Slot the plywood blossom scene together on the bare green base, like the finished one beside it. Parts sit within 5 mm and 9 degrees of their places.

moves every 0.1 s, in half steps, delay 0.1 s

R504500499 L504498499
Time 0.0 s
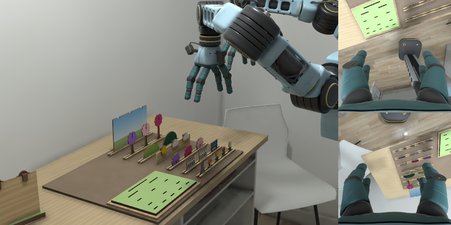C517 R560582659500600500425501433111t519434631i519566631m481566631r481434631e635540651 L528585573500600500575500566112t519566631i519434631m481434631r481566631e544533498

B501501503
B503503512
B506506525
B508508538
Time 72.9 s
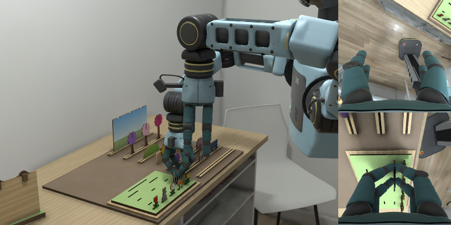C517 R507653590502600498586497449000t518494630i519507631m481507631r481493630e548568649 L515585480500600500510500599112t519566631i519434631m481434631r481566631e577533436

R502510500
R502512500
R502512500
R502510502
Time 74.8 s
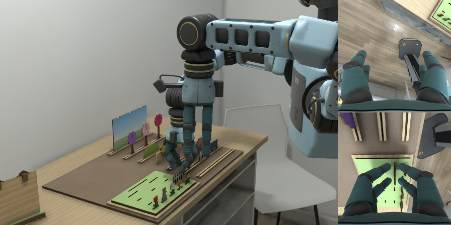C517 R509649595502600498586498449013t518485631i519515631m481515631r481485631e552567654 L515585480500600500510500599112t519566631i519434631m481434631r481566631e577533436

R566490635502500500500
R567494637502500502500e626508579
R567496637
R567498637
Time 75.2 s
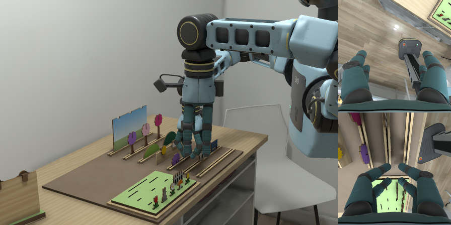C517 R519646615501600498586498449013t518485631i519515631m481515631r481485631e570567668 L515585481500600500510500599112t519566631i519434631m481434631r481566631e577533436

R569500639502500500500
R569504639
R567506639504502499500
R566508633
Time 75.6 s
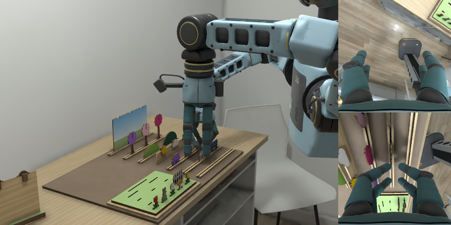C517 R529646636500600498586499449013t518485631i519515631m481515631r481485631e593572675 L515585481500600500510500599112t519566631i519434631m481434631r481566631e577532436

R560512624
R548518596
R533524566502500500500
R518520536
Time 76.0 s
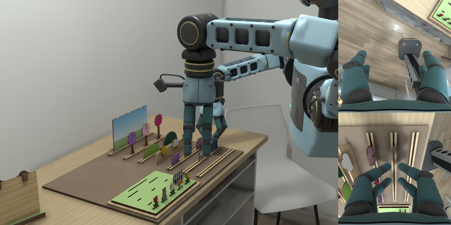C517 R540648657500600499586500448013t518485631i519515631m481515631r481485631e613578675 L515585481500600500510500599112t519566631i519434631m481434631r481566631e577532436

R509512517
hold
hold
hold
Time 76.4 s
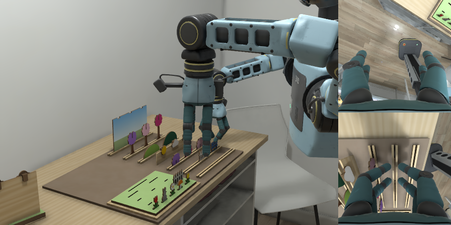C517 R541650660500600499586500449013t518485631i519515631m481515631r481485631e614578675 L515585481500600500510500599112t519566631i519434631m481434631r481566631e577532436

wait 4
R502498498
hold
hold
R501510496t500505500i500495500m500495500r500504500
R501520496
R501524496t500505500i500495500m500495500r500504500
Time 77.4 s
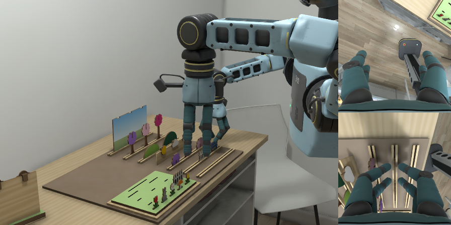C517 R541650660500600499586500449012t518486631i519514631m481514631r481486631e614578675 L515585481500600500510500599112t519566631i519434631m481434631r481566631e577532436

R502520498t500505500i500495500m500495500r500504500
Rt500505500i500495500m500495500r500504500
R502504500t500501500i500497500m500495500r500504500
Rt500502499i500498499m500498499r500501500
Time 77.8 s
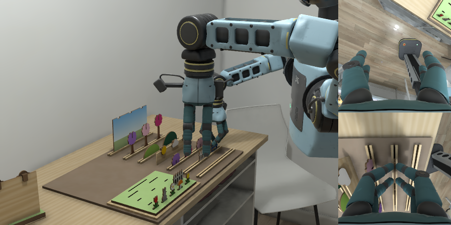C517 R541654660500600499586500449001t518492632i519509631m481509631r481490631e613578675 L515585481500600500510500599112t519566631i519434631m481434631r481566631e577532436

Rt500512494i500483491m500484491r500515492
Rt500521487i500470480m500470480r500529481
R502500500t500527482i500462471m500463471r500537472
Rt500526483
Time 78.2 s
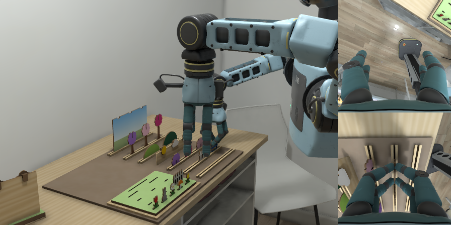C517 R541654660500600499586500449000t518494630i519507631m481507631r481493630e613578675 L515585481500600500510500599112t519566631i519434631m481434631r481566631e577532436

hold
R502488500t500525484r500535474
R502474500
R502450498
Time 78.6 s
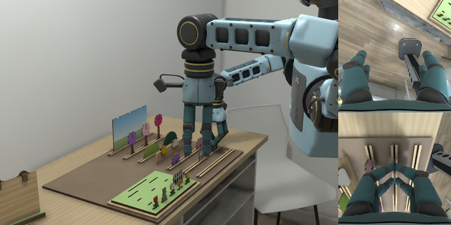C517 R541654660500600499586500449000t518494630i519507630m481507630r481493630e613578675 L515585481500600500510500599112t519566631i519434631m481434631r481566631e577532436

R499430492
R489422469
R475426443
R460440413
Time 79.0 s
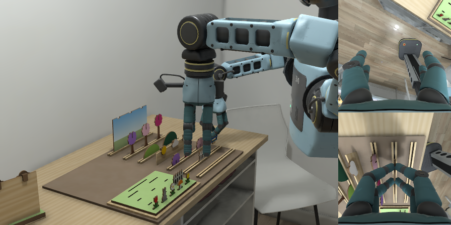C517 R540644658500600500586500448000t518494630i519507630m481506630r481493630e614578675 L515585481500600500510500599112t519566631i519434631m481434631r481566631e577532436

R450456392
R445470381
R444480375
R443486371e371460480
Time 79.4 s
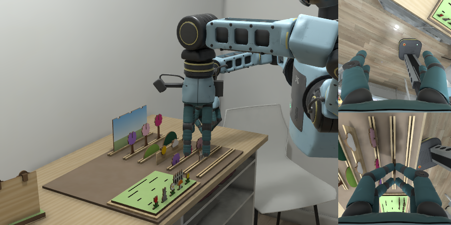C517 R532637642500600500586500448000t518494630i519507630m481506630r481493630e602574676 L515585481500600500510500599112t519566631i519434631m481434631r481566631e577532436

R443490369e367458469
R441494370e363458453
R439496372
R439500372
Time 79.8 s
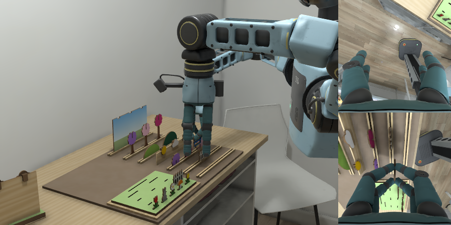C517 R522635622501600500586500449000t518494630i519507630m481506630r481493630e581567672 L515585481500600500510500599112t519566631i519434631m481434631r481566631e577533436

R441502372498500502500
R441506372
R441506372
R441512372e400496396
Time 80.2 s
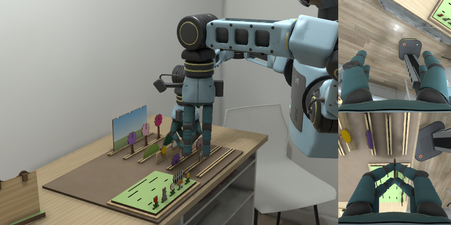C517 R512635602500600501586500449000t518494630i519507630m481506630r481493630e561564662 L515585480500600500510500599112t519566631i519434631m481434631r481566631e577533436

R441516372
R441526374
R445536381
R456548404
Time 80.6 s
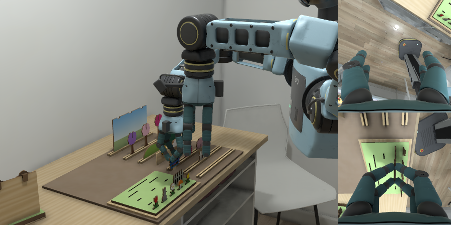C517 R502638583501600501586500449000t518494630i519507630m481506630r481493630e546564645 L515585480500600500510500599112t519566631i519434631m481434631r481566631e577533436

R469558432
R482554462
R492546485
R497528496
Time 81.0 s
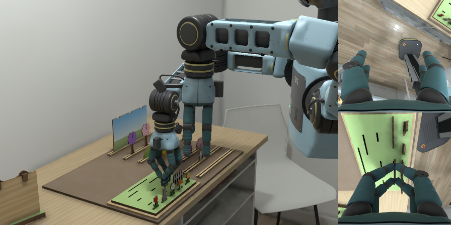C517 R496646572500600500586500449000t518494630i519507630m481506630r481493630e538569632 L515585480500600500510500599112t519566631i519434631m481434631r481566631e578533436

hold
hold
hold
hold
hold
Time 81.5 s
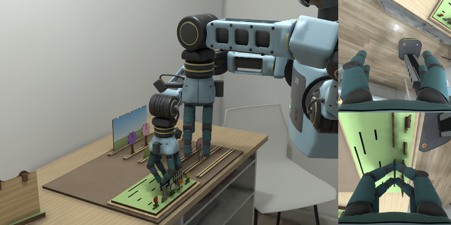C517 R496649571500600500586500449000t518494630i519507630m481506630r481493630e538571631 L515585480500600500510500599112t519566631i519434631m481434631r481566631e577533436

hold
R503500506
hold
hold
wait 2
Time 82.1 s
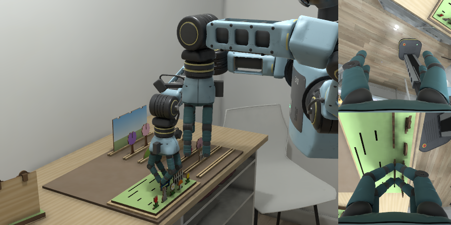C517 R496649572500600500586500449000t518494630i519507630m481506630r481493630e538571632 L515585480500600500510500599112t519566631i519434631m481434631r481566631e577533436

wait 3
R500502502498498500500
R498506502498496498500
R498508502
R500508500t500524485i500463471r500535473
R502506500
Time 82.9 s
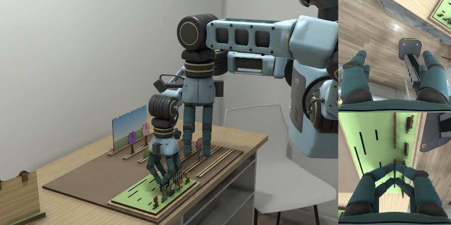C517 R496650572500600499586499450000t518494630i519507630m481506630r481493630e538571632 L515585480500600500510500599112t519566631i519434631m481434631r481566631e577533436

R502506502500498500500
hold
R502502502
hold
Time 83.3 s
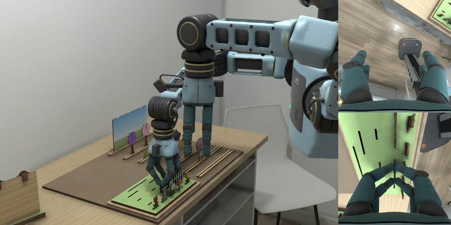C517 R496651572501600499587499451000t518494630i519507630m481506630r481493630e538572631 L515585480500600500510500599112t519566631i519434631m481434631r481566631e577533436

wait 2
R502502502
R502504502
R502508502
R502510502
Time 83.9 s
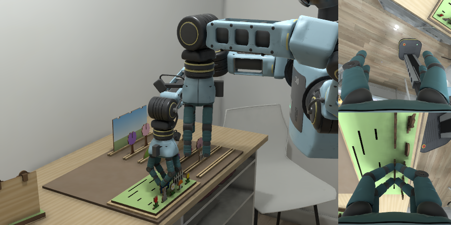C517 R496652572501600499587499451000t518494630i519507630m481506630r481493630e538572631 L515585480500600500510500599112t519566631i519434631m481434631r481566631e577533436

R502512502
R502512502
hold
R502508502
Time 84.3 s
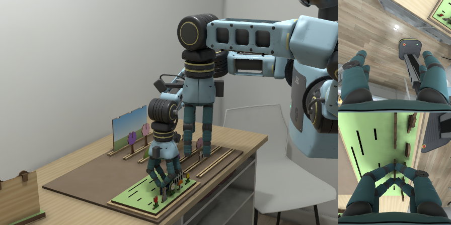C517 R496653572501600499587499451000t518494630i519507630m481506630r481493630e538573631 L515585480500600500510500599112t519566631i519434631m481434631r481566631e577533436

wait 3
R502502502t500513494i500479488m500479488r500520489
R502500502t500501500i500501500m500501500r500501500
R502498502t500498500i500502500m500502500r500498500
Rt500496500i500504500m500504500r500496500
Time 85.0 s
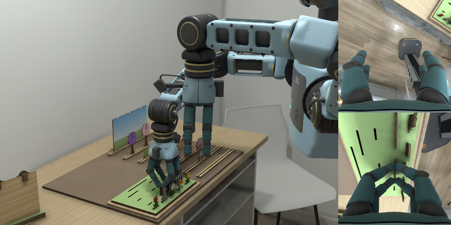C517 R496653572500600499587499451000t518493631i519509631m481508631r481492631e538573631 L515585480500600500510500599112t519566631i519434631m481434631r481566631e577533436

Rt500493500i500505500m500506500r500494500
R502496502t500493500i500506500m500506500r500493500
R502488502t500496500i500503500m500504500r500496500
R505476505
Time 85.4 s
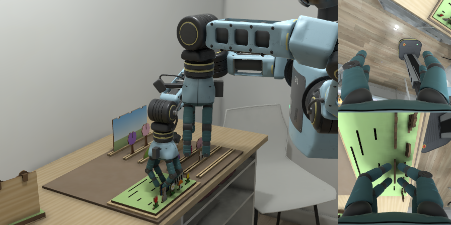C517 R496653572501600499587499451012t518486631i519515631m481514631r481486631e538573631 L515585480500600500510500599112t519566631i519434631m481434631r481566631e577533436

R514468526
R524466551
R540470585
R550478609500502500500
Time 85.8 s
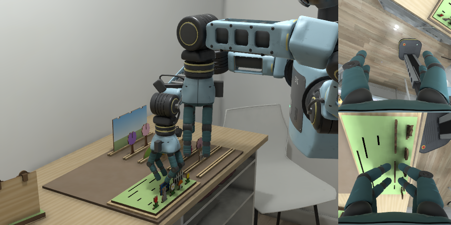C517 R498649576500600499587499451013t518485631i519515631m481515631r481485631e539571635 L515585480500600500510500599112t519566631i519434631m481434631r481566631e577533436

R558484624e568482607
R564490632e580486607
R564494634e589488601
R566498633502502498500
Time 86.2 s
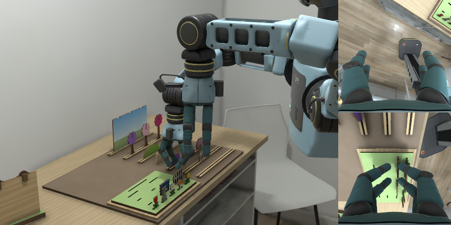C517 R506646594500600499587500450013t518485631i519515631m481515631r481485631e549567651 L515585480500600500510500599112t519566631i519434631m481434631r481566631e577533436

R564498634
R564500634502502500500
R564502634
R564504632
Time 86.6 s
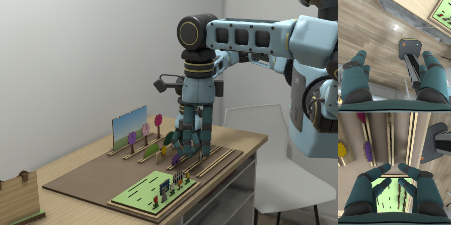C517 R516646615500600499586500449013t518485631i519515631m481515631r481485631e566567666 L515585480500600500510500599112t519566631i519434631m481434631r481566631e577533436

R561508626
R555512615
R543518588
R530522558502502500500
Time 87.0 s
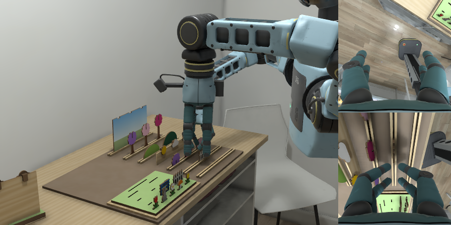C517 R526647634499600499586500449013t518485631i519515631m481515631r481485631e586571674 L515585481500600500510500599112t519566631i519434631m481434631r481566631e577533436

R517520530
R508512513
R503504504502500500500
R502500502
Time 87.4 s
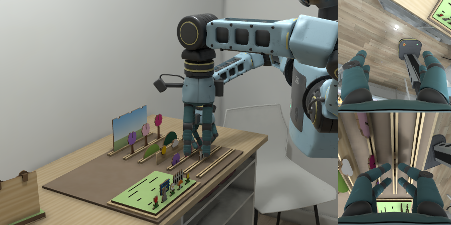C517 R528650639500600499586500448013t518485631i519515631m481515631r481485631e593573675 L515585481500600500510500599112t519566631i519434631m481434631r481566631e577533436

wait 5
R502500498
hold
hold
R502498498
hold
hold
R502512498t500504500i500495500m500495500r500504500
